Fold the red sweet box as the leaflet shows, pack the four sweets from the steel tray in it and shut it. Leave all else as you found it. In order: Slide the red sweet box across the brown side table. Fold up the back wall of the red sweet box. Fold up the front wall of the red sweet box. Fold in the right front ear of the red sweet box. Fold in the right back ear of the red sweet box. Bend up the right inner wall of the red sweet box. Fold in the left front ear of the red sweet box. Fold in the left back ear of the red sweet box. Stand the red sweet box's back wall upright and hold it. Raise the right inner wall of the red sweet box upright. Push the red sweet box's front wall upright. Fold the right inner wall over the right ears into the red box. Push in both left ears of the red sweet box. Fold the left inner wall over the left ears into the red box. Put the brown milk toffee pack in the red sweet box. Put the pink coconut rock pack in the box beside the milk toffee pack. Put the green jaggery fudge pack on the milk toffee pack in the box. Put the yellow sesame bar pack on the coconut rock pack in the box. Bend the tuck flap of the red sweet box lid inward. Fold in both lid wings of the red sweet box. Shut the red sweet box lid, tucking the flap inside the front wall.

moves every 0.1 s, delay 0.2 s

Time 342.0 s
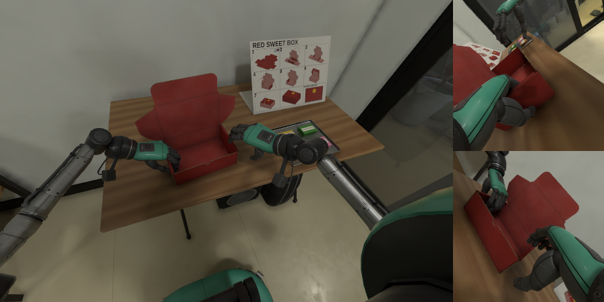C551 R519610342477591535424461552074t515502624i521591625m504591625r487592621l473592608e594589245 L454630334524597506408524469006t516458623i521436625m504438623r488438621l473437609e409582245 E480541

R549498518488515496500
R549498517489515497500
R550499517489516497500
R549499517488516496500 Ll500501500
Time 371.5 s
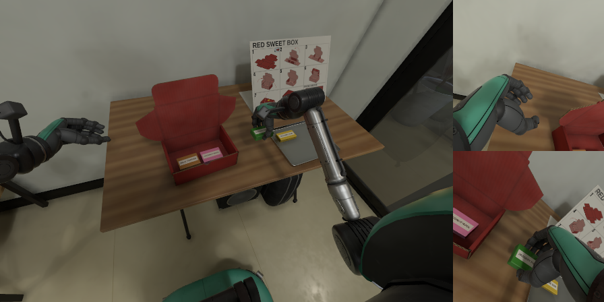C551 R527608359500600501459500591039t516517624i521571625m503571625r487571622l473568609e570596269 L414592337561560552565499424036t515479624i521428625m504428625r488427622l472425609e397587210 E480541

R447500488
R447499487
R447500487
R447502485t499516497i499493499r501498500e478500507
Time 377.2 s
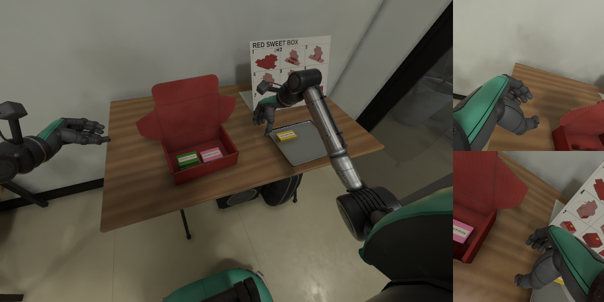C551 R538609367495598479470518594064t515507624i521586625m504586626r488587621l473589609e579586281 L414592336562560552565499424036t515479624i521428625m504428625r488427622l472425609e397587210 E480541

R547507521511497498500
R547508520511498498500
R537518515508498498500
R519535508
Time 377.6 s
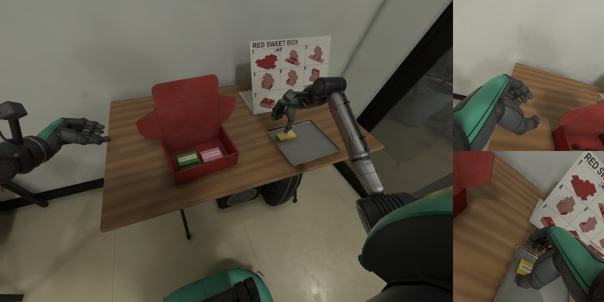C551 R558612376498600494466505594064t515507624i521586625m504586626r488587621l473589609e585584278 L414592336562560552565499424036t515479624i521428625m504428625r488427622l472425609e397587210 E480541

R504538502501500499500
R499523500
R499505500
hold
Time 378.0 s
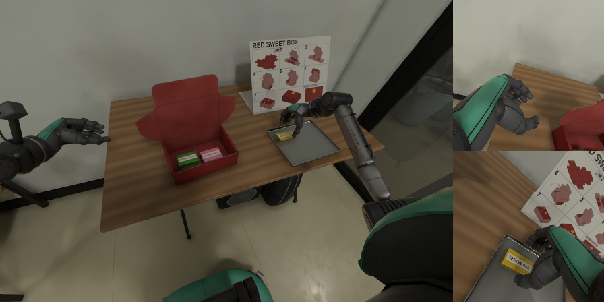C551 R565624379500600499465501594064t515507624i521586625m504586626r488587621l473589609e585586275 L414592336561560551565499424036t515479624i521428625m504428625r488427622l472425609e397587210 E480541

hold
R500506499500499500500t500503500i500497500m500497500r500497500
R499513499500498500500t500505500i500495500m500495500r500495500l500497500
R499517499i500495500r500495500
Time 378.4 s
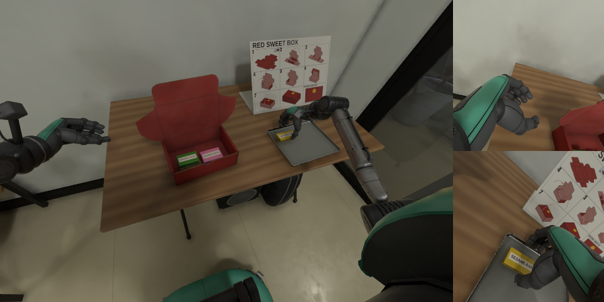C551 R565624380500600500465500594064t515507624i521586625m504586626r488587621l473589609e585586275 L414592337562560552565499424036t515479624i521428625m504428625r488427622l472425609e397587210 E480541

R500515500t500505500i500495500m500495500r500495500
R500510500t500504500i500495500m500495500r500495500l500497499
R500504500t500504500i500495500m500495500r500495500l500496500
Rt500504500i500495500m500494500r500495500l500496500
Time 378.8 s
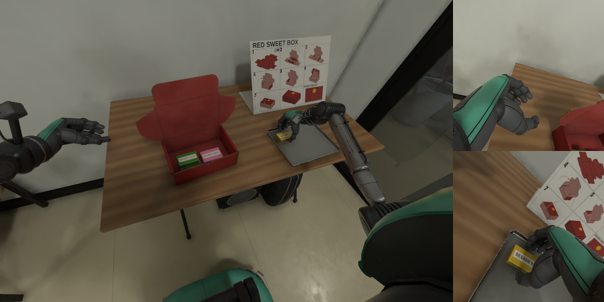C551 R565630379500600500464500593052t515513624i521580625m504580626r488581621l473585609e584587275 L414592336562560552565499424036t515479624i521428625m504428625r488427622l472425609e397587210 E480541

Rt500504500i500495500m500494500r500495500l500495500
Rt500504500i500495500m500494500r500495500
Rt500504500i500495500m500494500r500495500l500496500
Rt499504500i500495500m500494500r500495500l500495500
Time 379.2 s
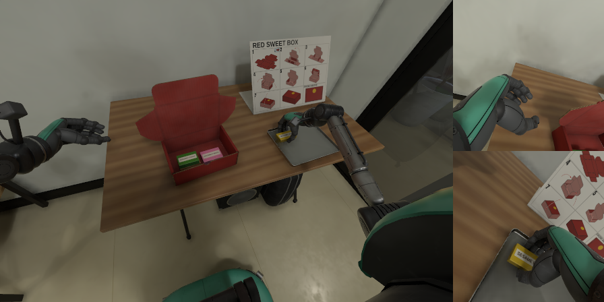C551 R565631379500600500464500593041t515517624i521574625m504573626r488575621l473579609e584587275 L414592337562560552565499424036t515479624i521428625m504428625r488427622l472425609e397587210 E480541

Rt499500500i500495500m500499500r500495500
Rt500504499i500499499m500499499r500494500l500492500
Rt501511498i500497499m501498499r500496500l500492500
Rt501518497i499495499m501496499r500499500
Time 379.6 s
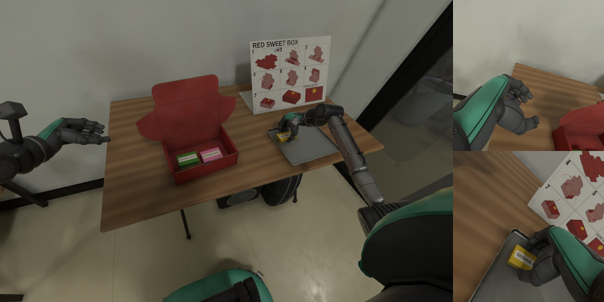C551 R565631379500600500464500593038t515517625i521569626m504570626r488569622l473574609e584587275 L414592337562560552565499424036t515479624i521428625m504428625r488427622l472425609e397587210 E480541

Rm500496499r500498499
Ri500492498m500495498l500498500
R500489499i500491498m500494498
R500469499
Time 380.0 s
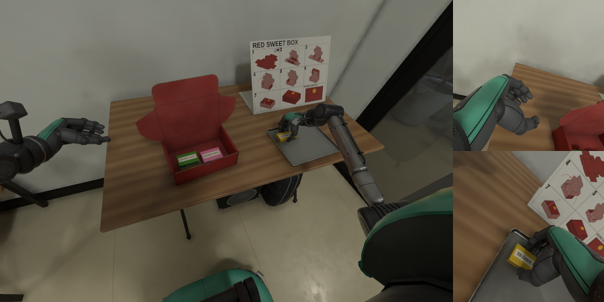C551 R565631379500600500464500593035t516520624i521571626m504570626r487569622l473567609e584587275 L414592337562560552565499424036t515479624i521428625m504428625r488427622l472425609e397587210 E480541

R490459495t499515497r500498500
R473467486500499500500
R460479477500498500500
R455484475500498500500e492511490
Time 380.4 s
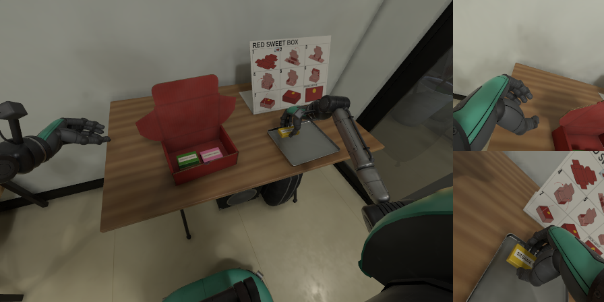C551 R562620378500600500464500593035t516520625i521570625m504569625r487569622l473566609e585586274 L414592337562560552565499424036t515479624i521428625m504428625r488427622l472425609e397587210 E480541

R455484475500498500500
R455484475500498501500
R456484475499498501500
R455486475499498500500
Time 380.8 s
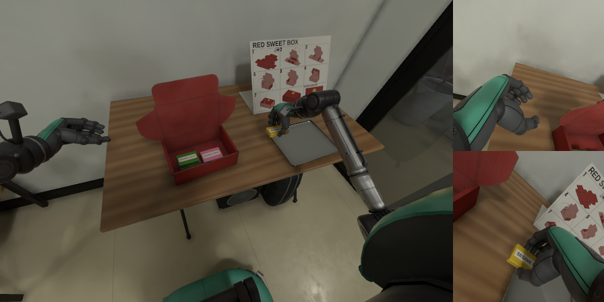C551 R545613368500600501461500592035t516520625i521570625m504569625r487569622l473566609e582590271 L414592336562560551565499424036t515479624i521428625m504428625r488427622l472425609e397587210 E480541

R453489479
R451494483500499500500
R449498487
R448500488t498515497i500492499m500495499r501497499
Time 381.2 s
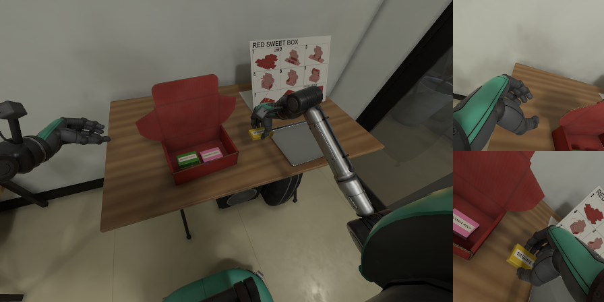C551 R526608359500600500459500591035t516520625i521570625m504569625r487569622l473566609e576593272 L414592336561560552565499424036t515479624i521428625m504428625r488427622l472425609e397587210 E480541

R447499488
R448499488
R449503488
R450510488
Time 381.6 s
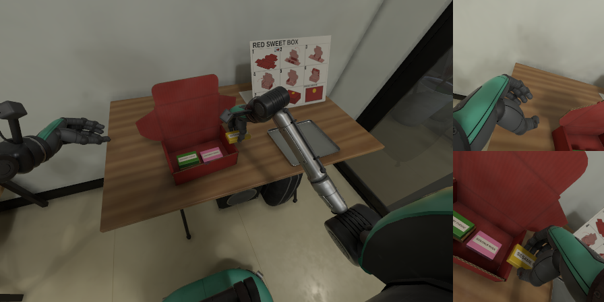C551 R505607353500600500459500591035t515520625i521570626m504570626r488569622l473566609e565595275 L414592336561560552565499424036t515479624i521428625m504428625r488427622l472425609e397587210 E480541

R462512491
R480507495500499501500
hold
hold
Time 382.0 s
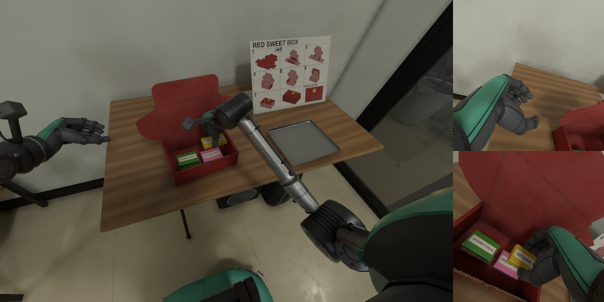C551 R488611350500600500459500591035t515520625i521570626m504570626r488569622l473566609e556596276 L414592336562560552565499424036t515479624i521428625m504428625r488427622l472425609e397587210 E480541

hold
hold
hold
R501512501
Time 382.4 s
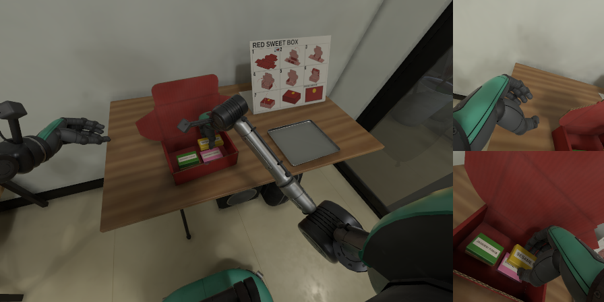C551 R487611349499600500458500591035t515520625i521570626m504570626r488569622l473566609e556596276 L414592336562560552565499424036t515479624i521428625m504428625r488427622l472425609e397587210 E480541

R502524501
R502532500
R501529500500501500500
R500523500
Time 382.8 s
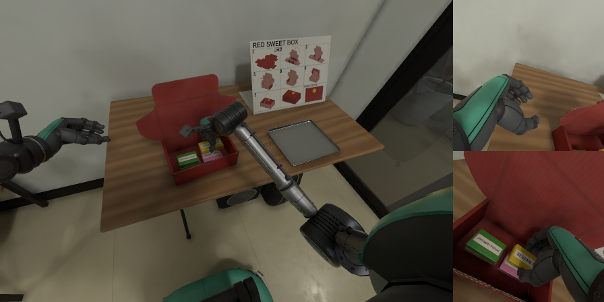C551 R487619350499600500458500591035t515520625i521570626m504570626r488569622l473566609e557597273 L414592336562560551565499424036t515479624i521428625m504428625r488427622l472425609e397587210 E480541

R500516500
hold
R500502500
hold
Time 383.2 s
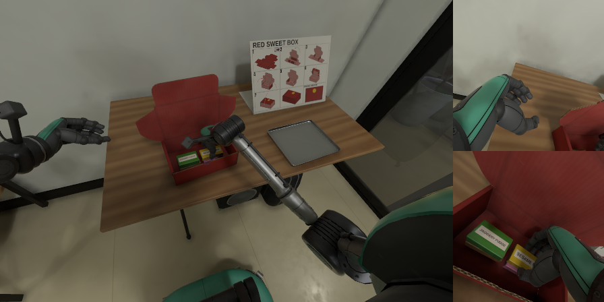C551 R487626350499600500459500591035t515519625i521570626m504569626r488569622l473566609e558598271 L414591336562560552565499424036t515479624i521428625m504428625r488427622l472425609e397587210 E480541

hold
R500500500500500500500
hold
hold
hold
R500500500
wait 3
Rt500514497i500493498r500498499
Rt500507499i500497499m500498499r500499500
Rt499500500i500501500m500501500r500500501
Rt500499500r500501500l500501500
Rt500499500i500502500m500502500r500502500l500502500
Rt500498500i500502500m500502500r500503499l500503500
Rt500497500i500504500m500504500r500504500l500504500
Rt500492500i500510500m500510500r500510500l500514500
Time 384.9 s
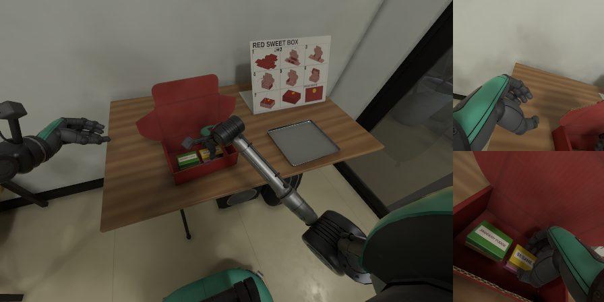C551 R487626350499600500459500591039t515517625i521572626m504571626r488570622l473567609e558598271 L414592336562560552565499424036t515479624i521428625m504428625r488427622l472425609e397587210 E480541

Rt500495500r500510500
Rt500498500
Ri500502500l500505500
hold
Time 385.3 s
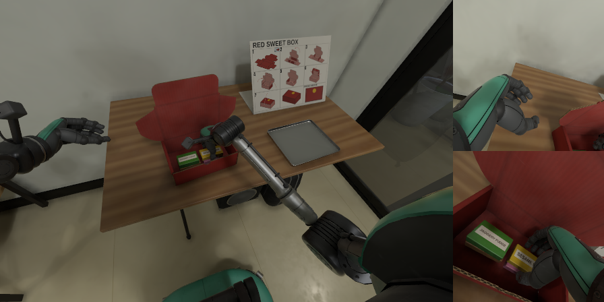C551 R487626350499600500459500591054t515511625i521581626m504580626r488580622l473580609e558598271 L414592336562560552565499424036t515479624i521428625m504428625r488427622l472425609e397587210 E480541

R500499500
R500487500l500501500 L507499504500501500500
R500469499 L517499510
R500454501501500500500 L525499514500501500500
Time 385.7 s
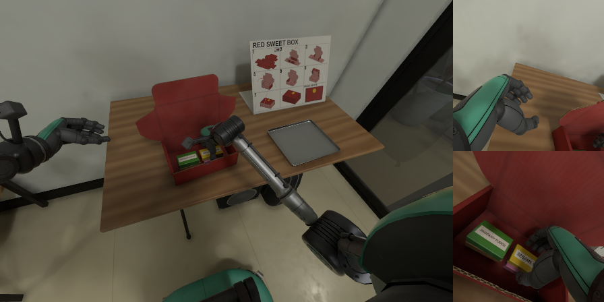C551 R487624350499600500459500591054t515512625i521582626m504581626r488582622l473584610e558598272 L415592337562560551564499424036t515479624i521428625m504428625r488427622l472425609e398587211 E480541

R499449502503500501500 L527500515500501500500
R497448505505500502500 L520499512
R496448506507500503500 L510500506
R496448507508500503500
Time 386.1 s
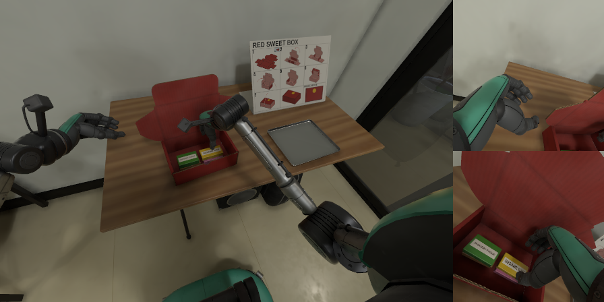C551 R487605351498600504459495591054t515512625i521582626m504581626r488582622l473584609e555595277 L424592342563560550563499423036t515479624i521428625m504428625r488427622l472425609e402590218 E480541

R496449507508500504500
R495450507510500505500
R494450508512500505500
R493451508514500506500
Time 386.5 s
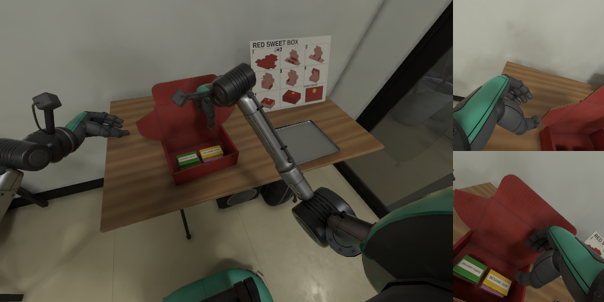C551 R485584354492598516460482590054t515512625i521582626m504581626r488582622l473584609e552592284 L425591343563560550563499423036t515479624i521428625m504428625r488427622l472425609e403590218 E480541

R492452508515500507500
R488465516515500507500
R482484529512500505500
R483498529508500503500
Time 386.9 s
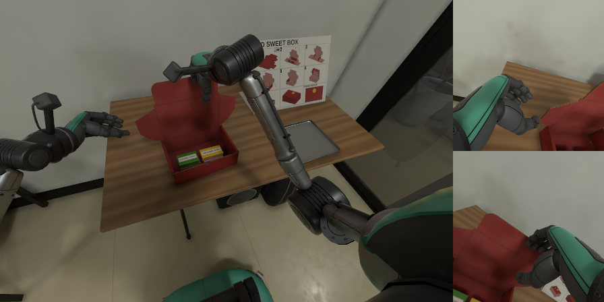C551 R481566360484592536463461584054t515512625i521582626m504581626r488582622l473584609e549589288 L425591343562560550563499423036t515479624i521428625m504428625r488427622l472425609e403590218 E480541

R490502516 L500500500
hold
hold
hold
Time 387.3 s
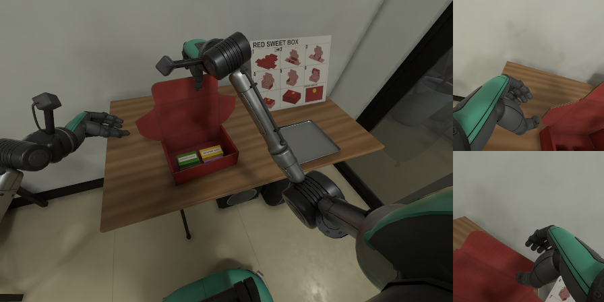C551 R476565367482589542464454581054t515512625i521582626m504581626r488582622l473584609e547587289 L425592343562560550563499423036t515479624i521428625m504428625r488427622l472425609e403590218 E480541

hold
hold
L499500500
R501500500 L499500500
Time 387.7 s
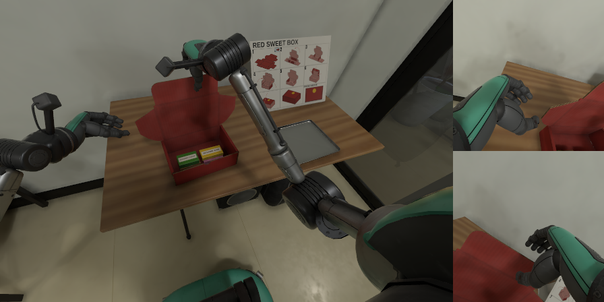C551 R476565367481589542464454581054t515512625i521582626m504581626r488582622l473584609e547588289 L425591343562560550563499423036t515479624i521428625m504428625r488427622l472425609e403590218 E480541

L499500500
hold
hold
R499514500502499501500t500503500i500497500m500496500r500497500l500498500
R499528500504499502500t500505500i500495500m500494500r500495500l500496500
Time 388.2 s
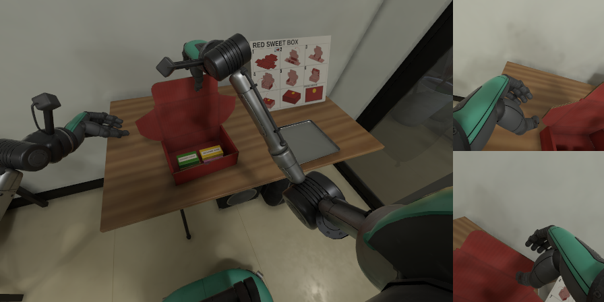C551 R476565367481589542464454581054t515512625i521582626m504581626r488582622l473584609e547588289 L425592343563560550563499423036t515479624i521428625m504428625r488427622l472425609e402590218 E480541

R499534499504499502500r500495500
R501529498505500502500t500505500i500495500m500494500r500495500l500497500
R502519496508500503500t500504500i500494500m500494500r500495500l500496500
R502510495511500505500t500504500i500494500m500494500r500495500
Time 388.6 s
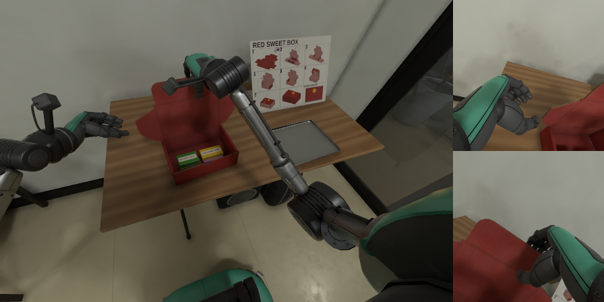C551 R476575367479587546464450579045t515516625i521577626m504576626r488577622l473580609e552593282 L425592343562560550563499423036t515479624i521428625m504428625r488427622l472425609e402590218 E480541

R503504494513500506500t500504500i500494500m500494500r500495500l500501500
R503504494513500506500t500505500i500494500m500494500r500495500
R503505494513500506500t500505500i500498500m500494500r500495500
R503505494514500507500t500505500m500494500r500495500
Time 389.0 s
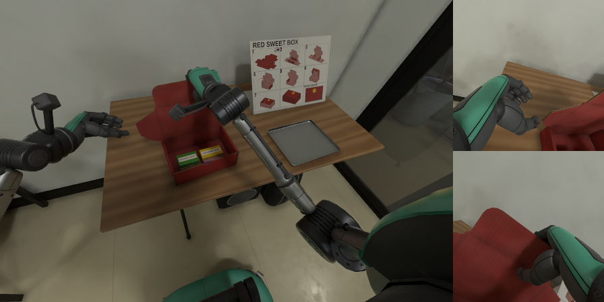C551 R477579366473577558468436570033t515521625i521570626m504569626r488571622l473579609e557598273 L425592343563560550563499423036t515479624i521428625m504428625r488427622l472425609e402590218 E480541

R503506495514500507500t500500499m500494500r500495500l500501500
R503508495513500506500m500494500r500495500e497509470
R502509497513500506500m500494500r500495500e494508471
R502510498514500506500m500494499r500495500e487508469
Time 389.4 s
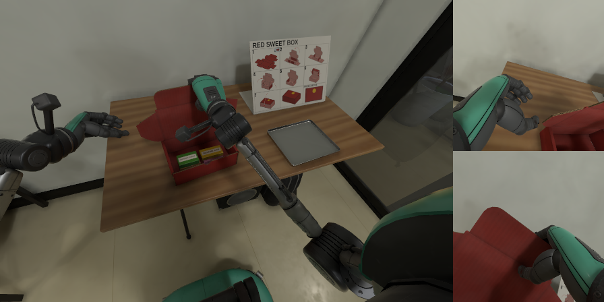C551 R477579364467561571474421556028t515523625i521571626m504561626r488565622l473581609e557602262 L425592343562560550563499423036t515479624i521428625m504428625r488427622l472425609e402590218 E480541

R501511498514501507500t500499500m500494499r500497500e472508462
R501513498512501506500t500502500i500496499m500499499r500499500e457506457
R500513500507500503500t500508499i499493498r500499500
Rt501513498i499491498m501498499r500498499
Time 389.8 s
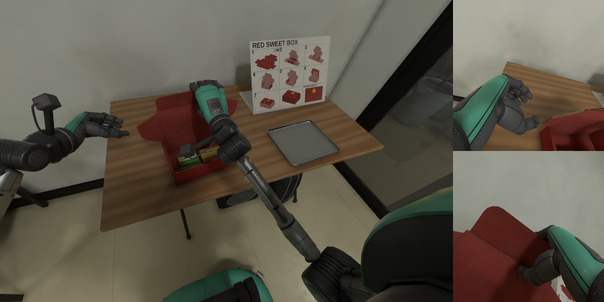C551 R478579362462543582482410539025t515523624i521571626m503555625r488561622l473582609e550604249 L425592343562560551563499423036t515479624i521428625m504428625r488427622l472425609e402590219 E480541

Rt501512498m501497499
Ri500494499r500498499
Rt500503499
Rm500497498
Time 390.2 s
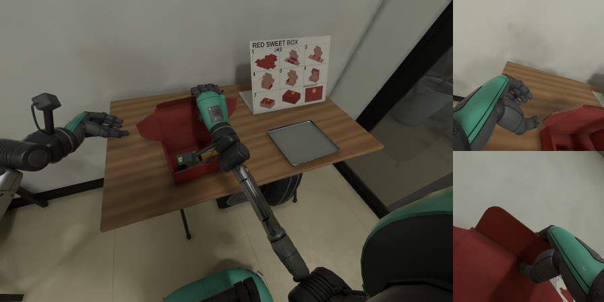C551 R478581362461539583483408535011t516534622i520565624m504556625r488560621l473581609e546604245 L425591343562560550563499423036t515479624i521428625m504428625r488427622l472425609e402590218 E480541

hold
R500501501500500500500
hold
Rt500503500i500495500m500494499
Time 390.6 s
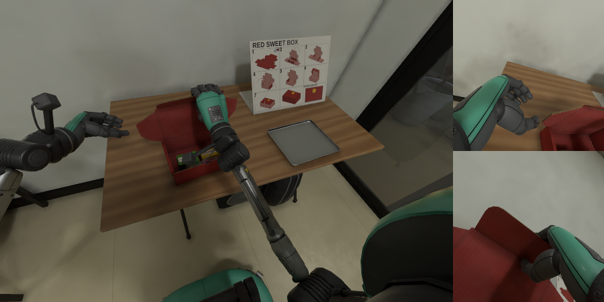C551 R478581362461539583483408535008t516536621i521563624m504555624r488559621l473581609e546604245 L425591343562560551563499423036t515479624i521428625m504428625r488427622l472425609e402590218 E480541

hold
hold
R499506504500501500500t500503499i500496499m500496499 L500500501499500501500
R499509506i500497499 L500500502499500503500
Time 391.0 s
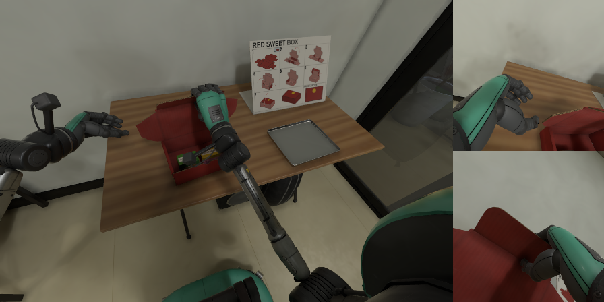C551 R478580361461539583483408535004t516537622i521561624m504552625r488559621l473581609e547604246 L425591343562560551563499423036t515479624i521428625m504428625r488427622l472425609e402590218 E480541

R499509505499502500500
Rm501495498
Rm501494497
Ri500499500
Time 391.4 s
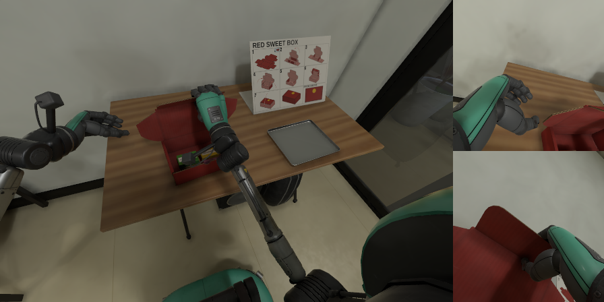C551 R478581362462539584484408535002t516539621i521559624m504554626r488559621l473581609e544604245 L425591343561562550563500423036t515479624i521428625m504428625r488427622l472425609e402589219 E480541

Rm500493496
hold
Rt500500501
L500501502
hold
Rt500499500m501492496
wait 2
